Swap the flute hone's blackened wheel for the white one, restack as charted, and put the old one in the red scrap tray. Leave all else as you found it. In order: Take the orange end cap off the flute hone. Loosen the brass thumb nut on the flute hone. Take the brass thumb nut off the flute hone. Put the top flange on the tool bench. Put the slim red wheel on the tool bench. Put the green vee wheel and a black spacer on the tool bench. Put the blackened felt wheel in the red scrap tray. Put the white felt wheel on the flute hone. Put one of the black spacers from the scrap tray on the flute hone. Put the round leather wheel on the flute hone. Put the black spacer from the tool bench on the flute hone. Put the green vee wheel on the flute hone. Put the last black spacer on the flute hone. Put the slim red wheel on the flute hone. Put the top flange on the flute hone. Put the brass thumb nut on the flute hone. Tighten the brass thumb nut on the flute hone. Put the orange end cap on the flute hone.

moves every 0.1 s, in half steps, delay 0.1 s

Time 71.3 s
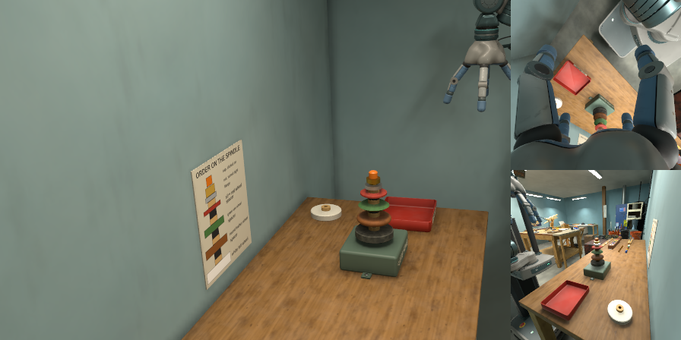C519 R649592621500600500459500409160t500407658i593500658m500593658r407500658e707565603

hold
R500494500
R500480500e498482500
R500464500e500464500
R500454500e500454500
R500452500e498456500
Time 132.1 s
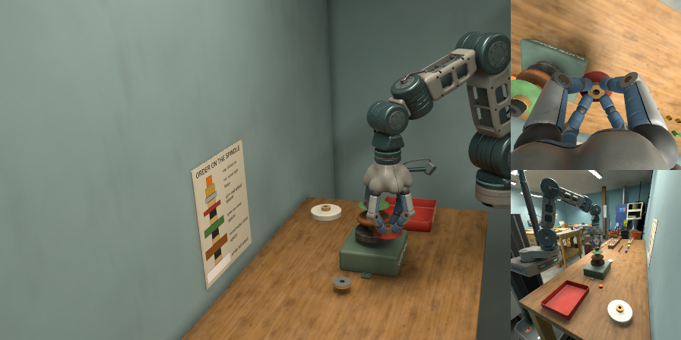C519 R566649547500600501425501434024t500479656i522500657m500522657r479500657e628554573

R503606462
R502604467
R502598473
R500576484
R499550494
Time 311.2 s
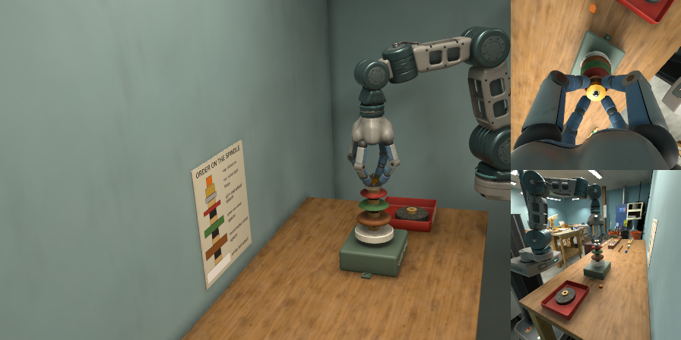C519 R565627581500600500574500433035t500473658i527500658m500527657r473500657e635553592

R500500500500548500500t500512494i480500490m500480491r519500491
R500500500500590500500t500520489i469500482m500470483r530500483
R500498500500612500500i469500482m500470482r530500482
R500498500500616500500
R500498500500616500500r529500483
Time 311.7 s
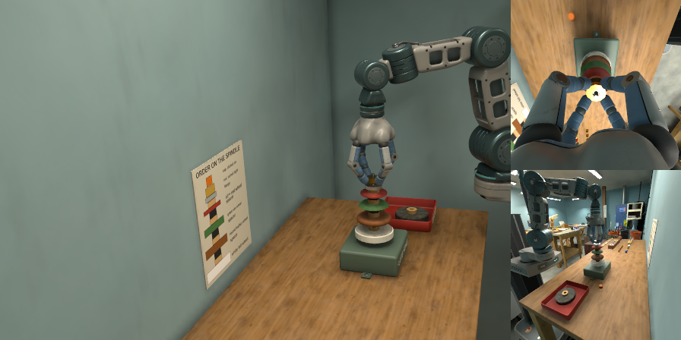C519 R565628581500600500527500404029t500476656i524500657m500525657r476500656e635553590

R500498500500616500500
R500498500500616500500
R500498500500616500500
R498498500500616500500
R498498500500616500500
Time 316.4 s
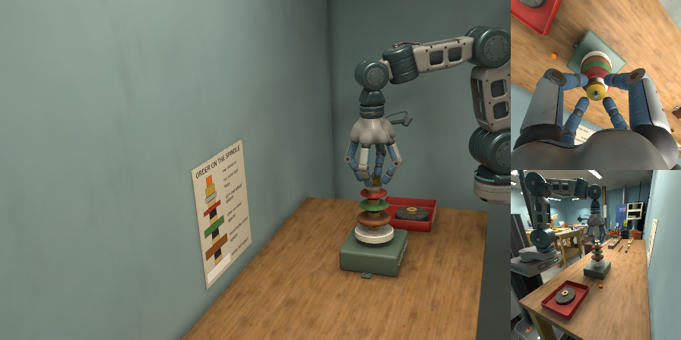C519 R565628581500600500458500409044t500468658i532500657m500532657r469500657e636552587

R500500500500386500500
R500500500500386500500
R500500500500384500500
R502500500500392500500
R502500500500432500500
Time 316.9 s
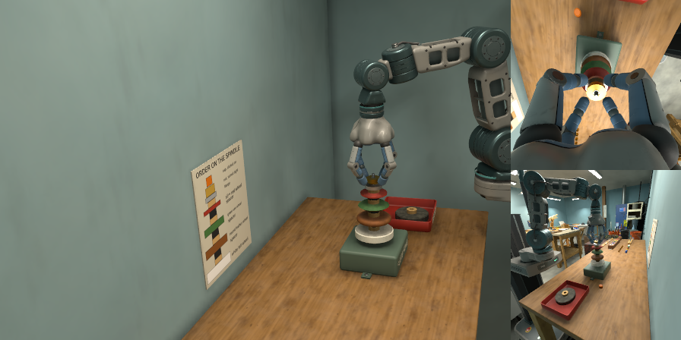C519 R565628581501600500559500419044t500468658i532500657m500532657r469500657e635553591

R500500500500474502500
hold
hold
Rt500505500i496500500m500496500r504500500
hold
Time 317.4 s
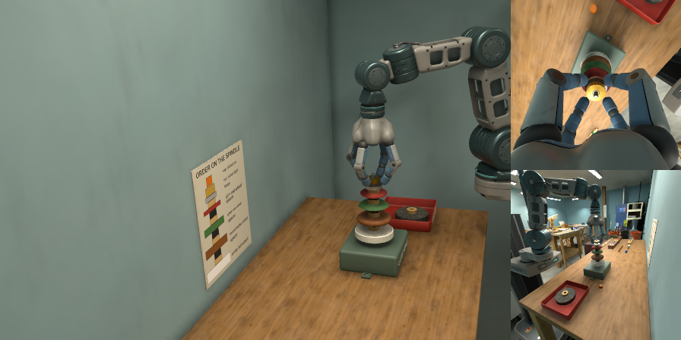C519 R565628581500600500574500433044t500468658i532500657m500532657r469500657e635553592

Rt500505500i496500500
Rt500505500i496500500m500496500r504500500
Ri496500500r504500500
R500498500500508500500t500501500i496500501m500496501
R500498500500548500500t500506497i492500497m500492497r508500497
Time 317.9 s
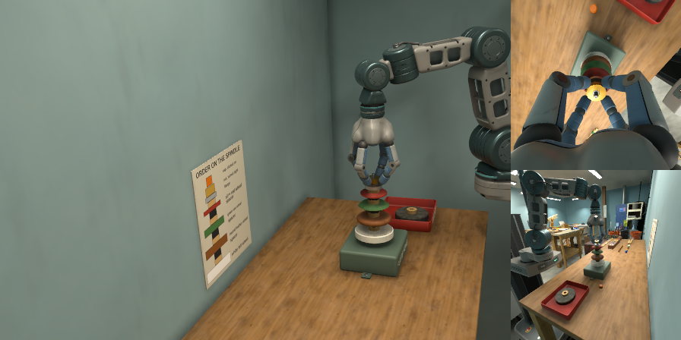C519 R565628581500600500574500432033t500475658i527500657m500527657r474500657e635553592

R500500500498592500500t500518490i475500486m500474486r525500486
R500500500498612500500t500527484i463500475m500462475r537500475
R500500500500616500500t500524487i467500479m500466478r534500479
R500498500500618500500t500524486i465500477m500464476r535500477
R500498500500618500500t500526485i463500475m500462474r537500475
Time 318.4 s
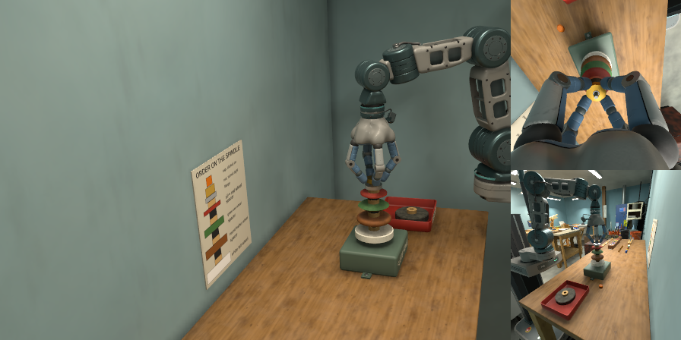C519 R565628581500600500495500400029t500477656i524500656m500525657r476500656e636552590

R500498500500618500500i462500474m500461473r538500474
R498498500500618500500t500527484i462500473
R498498500500616500500m500461472
R498498500500616500500
R498498500500618500500
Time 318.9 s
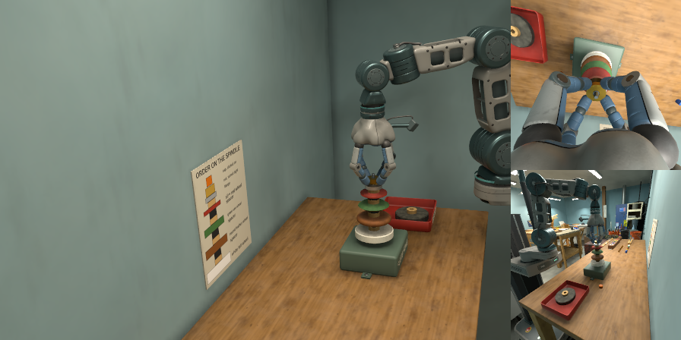C519 R565628581500600500415500448029t500477656i524500656m500525657r476500656e636552585

R498498500500618500500
R498498500500616500500i461500473m500460472r539500473
R498498500500616502500
R499498502500618502500
R499498502500618500500
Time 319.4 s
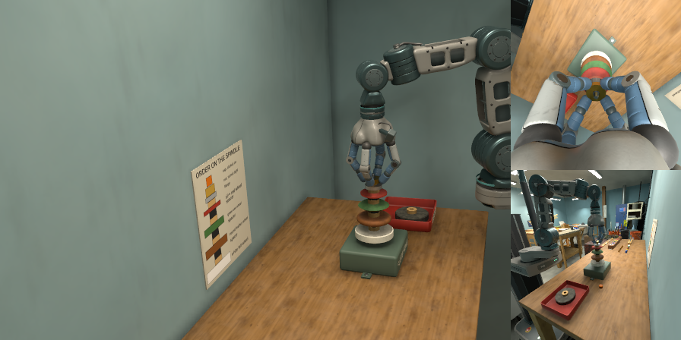C519 R565628581500600500414500551029t500477656i524500656m500524657r476500656e636552579

R499498502498618500500
R499498502500618502500
R499498502500616502500
R499498502500614500500
R500498502500600500500
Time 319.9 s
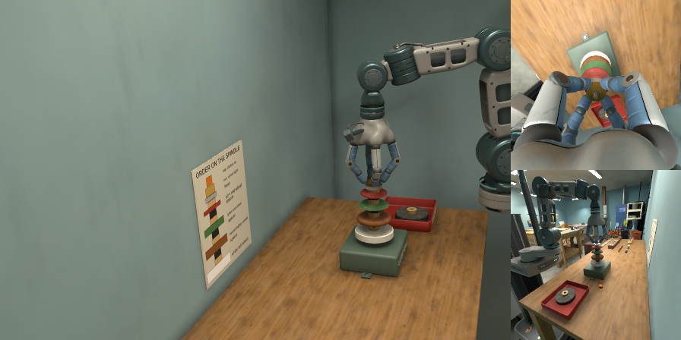C519 R565628581500600500515500599029t500477656i524500656m500524657r476500656e635552574

R500498502500586500500
R500498502500578500500
R500498502500578500500i461500472m500459470r540500472
R502498501500578500500
R500498502500572500500
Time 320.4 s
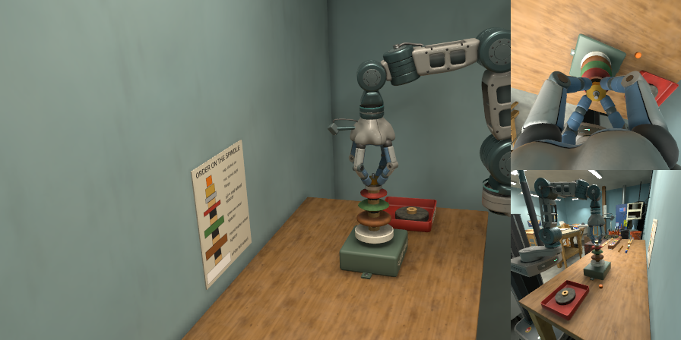C519 R564628581500600500579500561029t500477656i524500656m500525657r476500656e635552570

R502500501500548500500i460500472m500457469r541500471
Rt500528484i460500470m500457468r541500470
Ri459500470r542500470
hold
Rt500521489i468500480m500465478r534500479
Rt500507497i488500495m500487495r512500495
R502498501t500499500i501500500m500501500r499500500
Rt500497500i503500500m500503500r497500500
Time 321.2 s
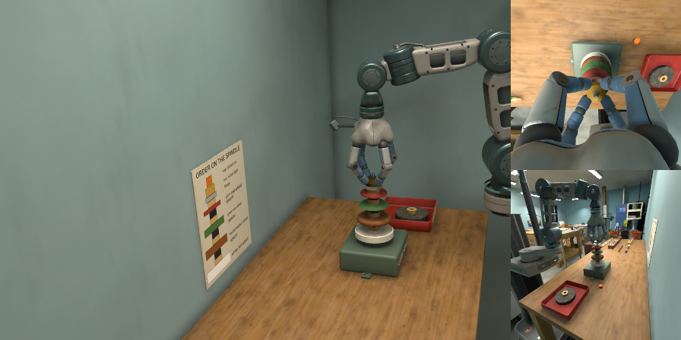C519 R564628581500600500592500539029t500477656i524500656m500526657r475500657e635552568

R502496501t500496500i504500500m500504500r496500500
R502480500
R500460500m500502500
R500454502500496500500t500498500i502500500
R500460510500490500500t500497500i503500500m500501500r499500500
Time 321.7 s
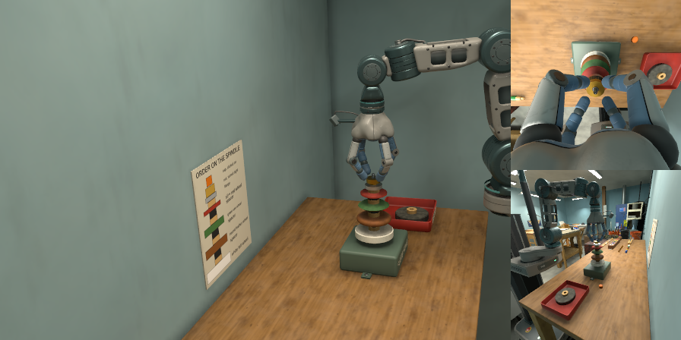C519 R565625581500600500593500537038t500473656i528500657m500530657r471500657e635552568

R497474532500474500500t500497501i503500501m500502500r498500500
R495492555500458500500t500497501i503500501
R492516568500448500500
R492534568500444500500
R494546561502442500500
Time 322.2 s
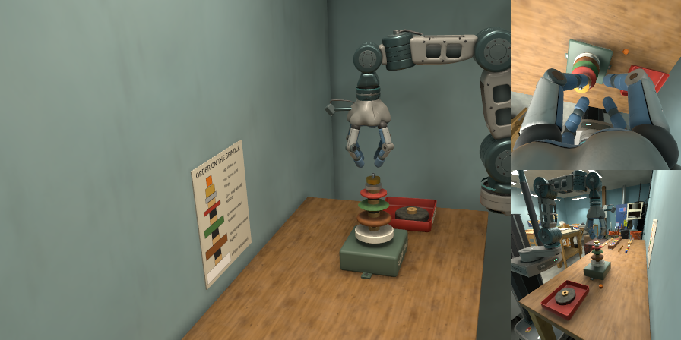C519 R564619591500600500579500562044t500469657i531500657m500532657r469500657e634552574

R495554555502442500500
R496560550500442500500
R495564547500442500500
R496564542500442500500
R497566540500442502500
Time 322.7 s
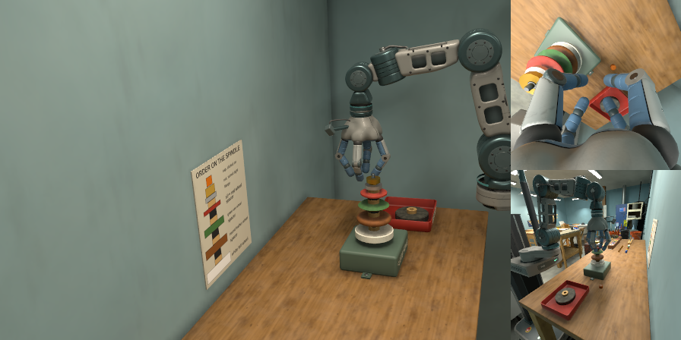C519 R562634606500600500536500593045t500468657i532500657m500532657r468500657e628553583

R497568538500442502500
R498568535500442500500
R497570532500442500500
R497572532500442502500
R497572530500442502500
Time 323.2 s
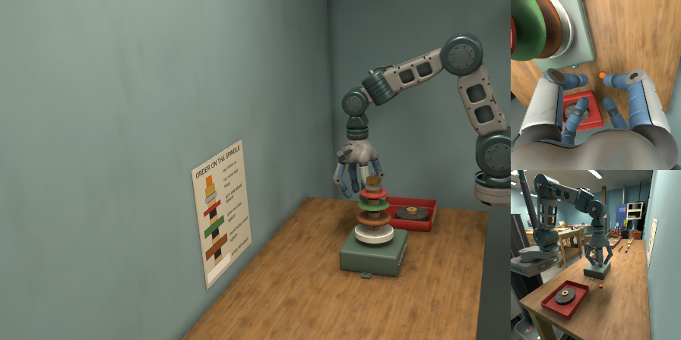C519 R561652616501600500482501598045t500468657i532500657m500532657r468500657e622556592

R498570527500442500500
R497562521500450500500
R497548515500462502500
R500526508500478502500
hold
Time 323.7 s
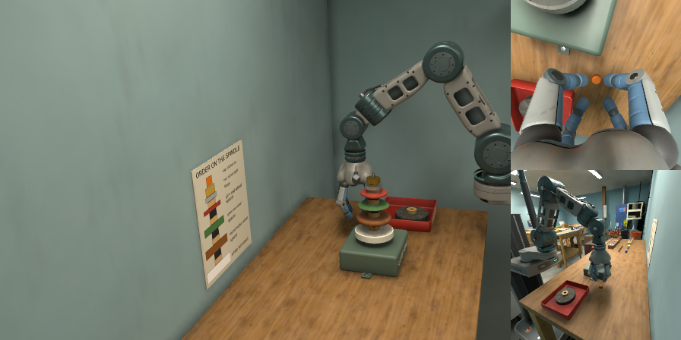C519 R560670622500600500439500579045t500468657i532500657m500532657r468500657e614561600

R500500500
hold
hold
R500524500
R500548500
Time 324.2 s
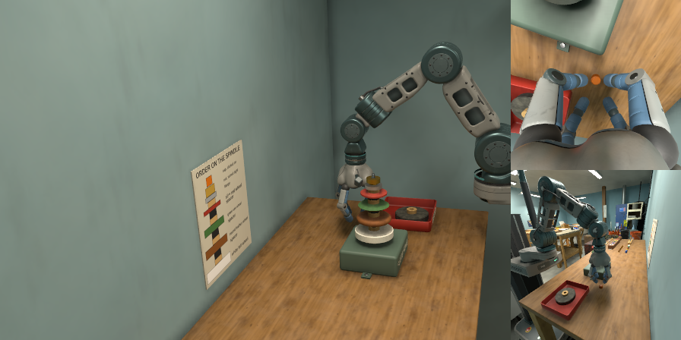C519 R560671622500600500436500577045t500468657i532500657m500532657r468500657e613562601

R500558500
R500550500
R502530500
R500510500
hold
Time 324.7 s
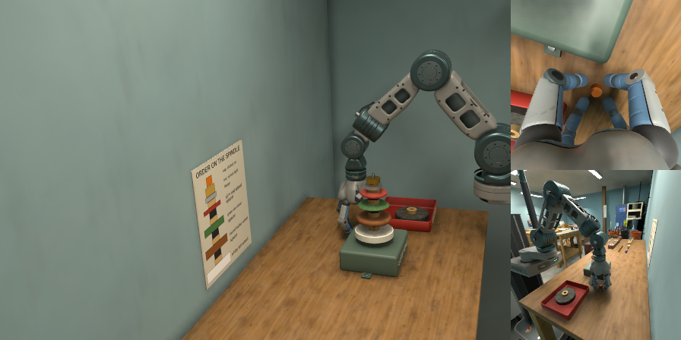C519 R561683622500600500437500577045t500468657i532500657m500532657r468500657e607566603

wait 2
Rt500505500i494500500m500495500r505500500
Rt500511500i488500500m500489500r511500500
Rt500511500i488500500m500489500
Rt500512500i488500500m500489500r511500500
Rt500505500i495500500m500495500r504500500
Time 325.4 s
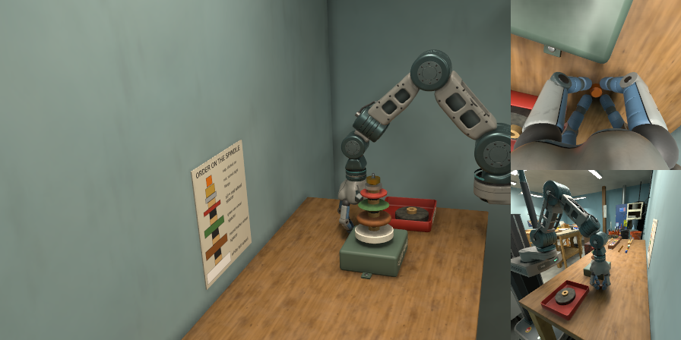C519 R561683622500600500437500577025t500478657i521500658m500523657r477500657e607566603

Rt500505500i496500500m500495500r504500500
Rt500507496i488500494m500489495r511500495
Rt500521487i467500478m500468479r532500480
R500496500t500532476i454500460m500455461r545500462
R501474498t500528481i458500466m500458467r541500468
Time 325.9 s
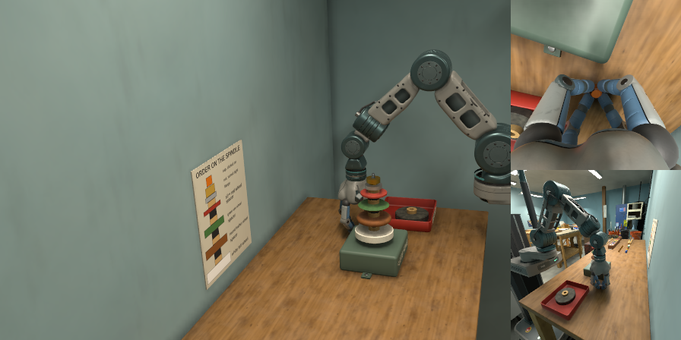C519 R561683622500600500437500577016t500483657i517500657m500518657r482500657e607566603

R500448492i458500466m500458466r541500467
R502420481t500529479i456500462m500456462r543500463
R502404473i456500461r544500463
R504398466
R504398464t500530479i455500460m500455461r544500462
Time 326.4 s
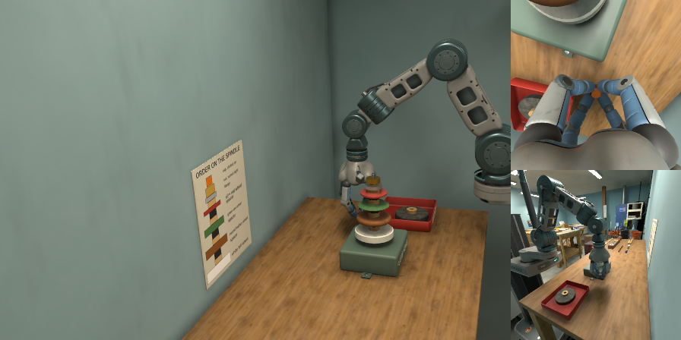C519 R561664618499600500436500577014t500484656i516500657m500518657r483500656e616560598

R504398458t500530478i454500459m500454459r545500460
R505398453
R506402449
R505404445
R504410439
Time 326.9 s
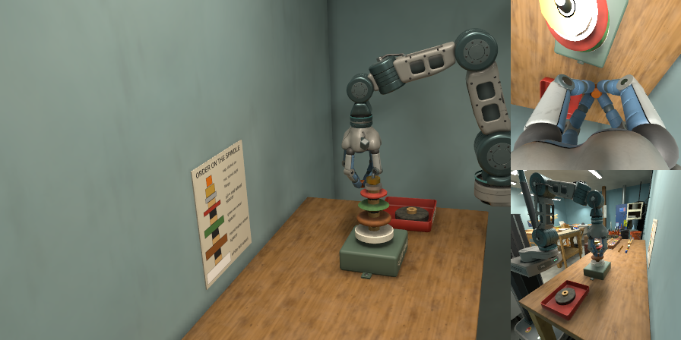C519 R562638606499600500436499577014t500484656i516500657m500518657r483500656e629553588

R506416431
R508430420
R509448416
R507478426
R506502447
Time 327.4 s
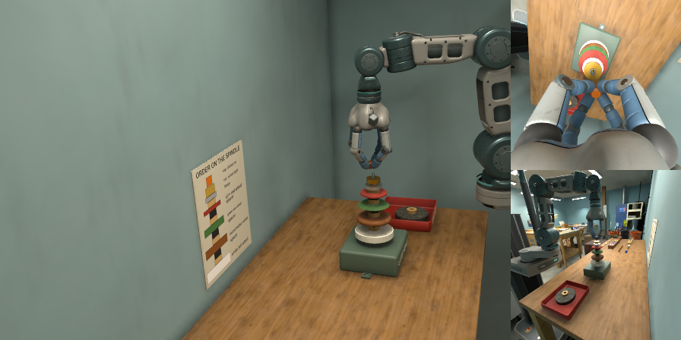C519 R564619586499600500436499577014t500484656i516500657m500518657r483500656e636552579

R504510472
hold
Ri454500458m500454457r545500459
hold
hold
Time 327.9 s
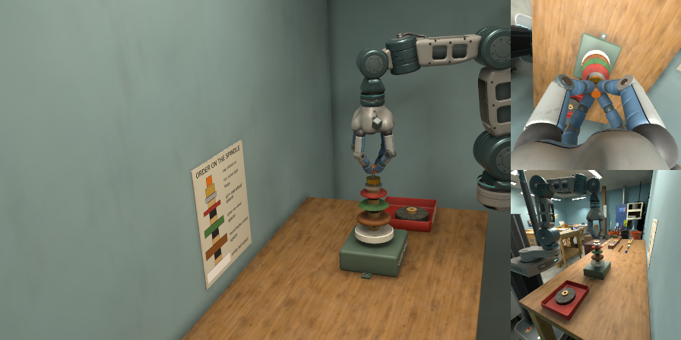C519 R565620581500600500436500577014t500484656i516500657m500518657r483500656e637552577

R500504500t500531478m500453457r546500459
R500508500i453500457r546500458
R500512500
R500512500
R500512500
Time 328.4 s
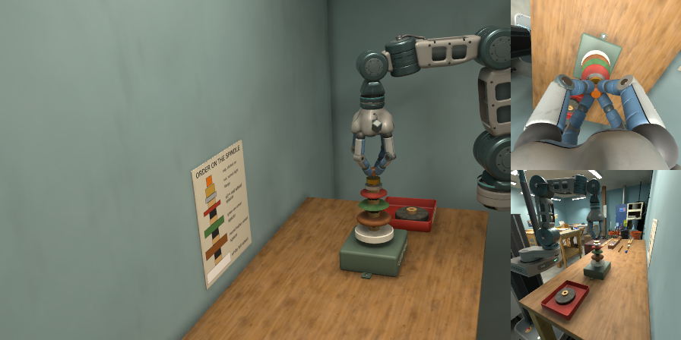C519 R565622581500600500436500577014t500484656i516500657m500518656r483500656e637552577

R500510500
R500510500
R500510500
R500514500
R500520500
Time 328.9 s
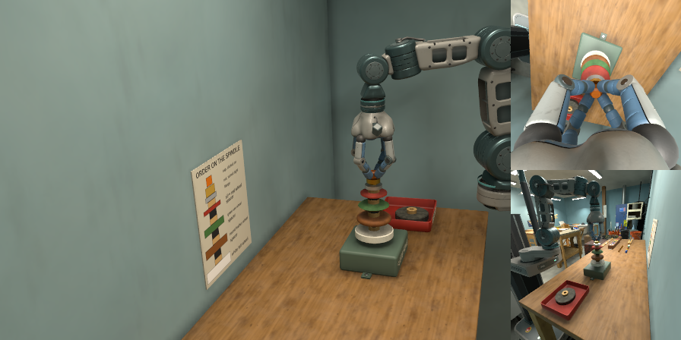C519 R565624581499600500436500577014t500484656i516500657m500517656r483500656e636552577

R500524500
R500526500t500532476m500454458r546500459
R500530500
R498502500500500498500i453500456m500453457r546500458
hold
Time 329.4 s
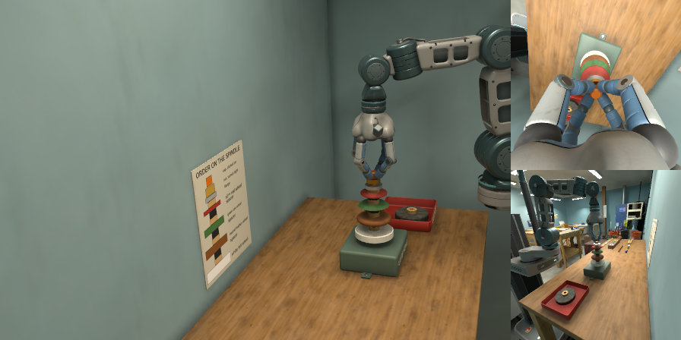C519 R565624581498600500437499577014t500484655i516500657m500517656r483500656e637552577

hold
hold
hold
hold
R500500500500500498500t500534474i451500452m500452454r548500454
R500498500t500535473i451500451m500451453r549500453
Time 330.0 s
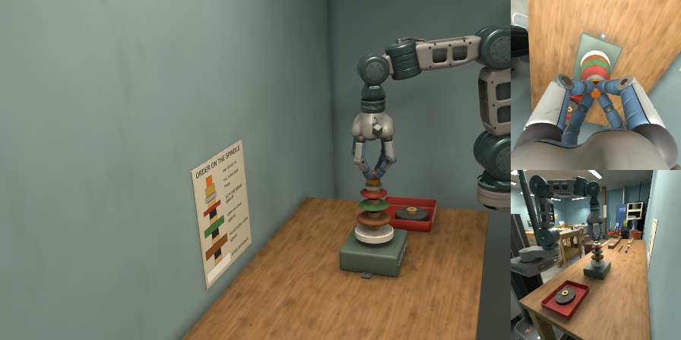C519 R565624581499600500437499577014t500484655i516500657m500517656r483500656e637552577

R500498500
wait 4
Rt500519489i470500480m500471481r529500481
Rt500501500i501500500m500500499r501500500
Rt500498500i502500500m500502500r498500500
R500494500t500496500i504500500m500504500r496500500
R500478500t500489500i512500500m500510500r490500500
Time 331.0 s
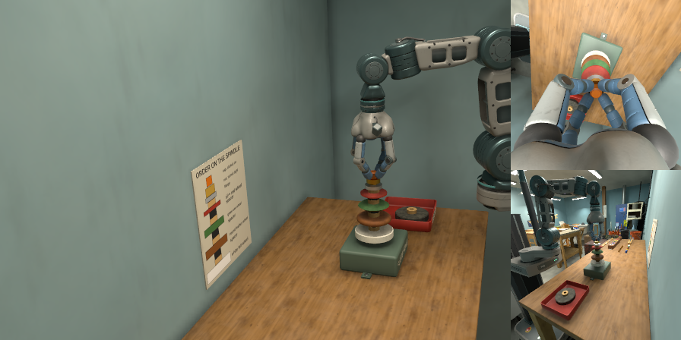C519 R565624581500600500436500577019t500482656i519500657m500520657r480500657e636552577

R502458501t500474500i526500499m500525499r475500499
R516442500t500466501i534500500m500533500r466500500
R534436498t500474501m500526500r474500500
R563448495i515500500
R585464494
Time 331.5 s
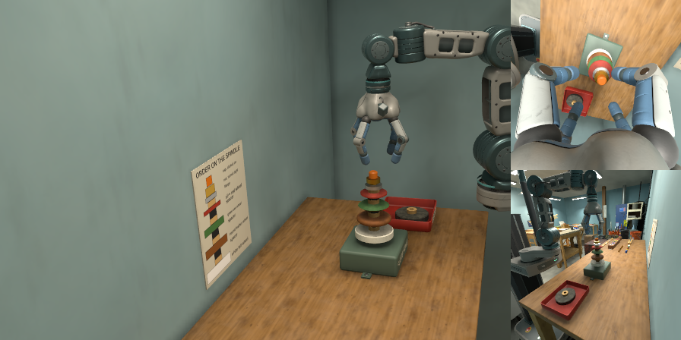C519 R570611580500600500437500577085t500448657i551500657m500551657r449500657e640551576

R593472494
R585476494
R565484497
R543490498
R522496499
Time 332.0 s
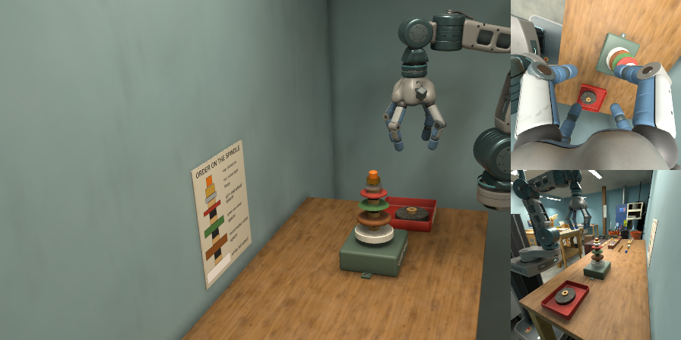C519 R590604579499600500437499577090t500446657i554500657m500554657r446500657e660553575

hold
hold
hold
hold
hold
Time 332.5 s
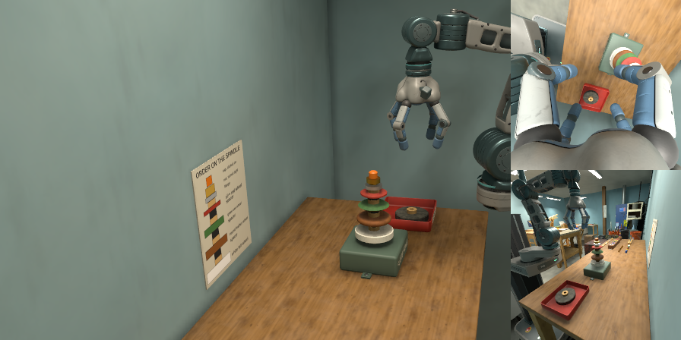C519 R592604579500600500437500577090t500446657i554500657m500554657r446500657e663554575

hold
hold
hold
hold
hold
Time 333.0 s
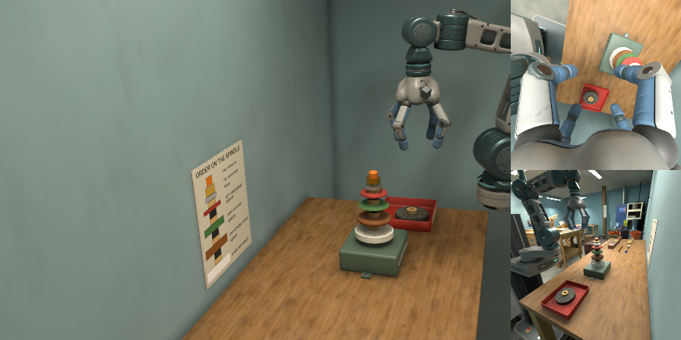C519 R592604579500600500437500577090t500446657i554500657m500554657r446500657e662554575

hold
hold
hold
hold
hold
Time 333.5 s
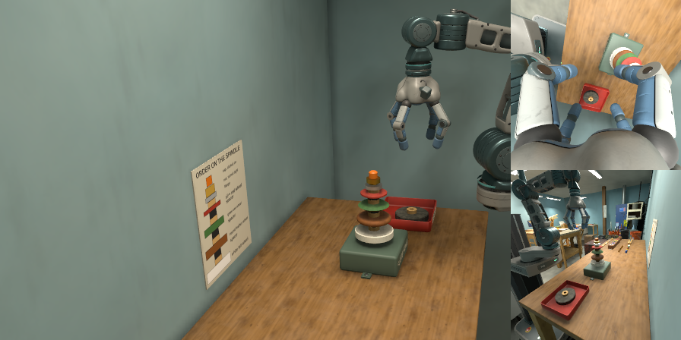C519 R592604579500600500437500577090t500446657i554500657m500554657r446500657e662554575

done
